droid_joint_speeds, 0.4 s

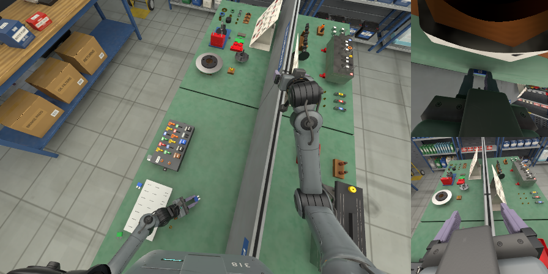R joints 25 21 -11 105 0 -70 21, 684 -314 511, 85 -19 -49, -16 -98 9, 94. L joints -32 15 -17 80 -32 4 156, 175 69 20, 40 -71 -58, 87 49 0, 28. Torso joints 716. Base. Camera 216 3 973, 36 2 -93, 6 -100 0

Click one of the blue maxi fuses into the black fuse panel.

[0.00, 0.00, 0.00, 0.00, 0.00, 0.00, 0.00, 0.00, -0.32, 0.13, 0.09, 0.71, 0.00, -0.30, 0.23, 1.00, 0.000, 0.000, 0.000, 0.000]
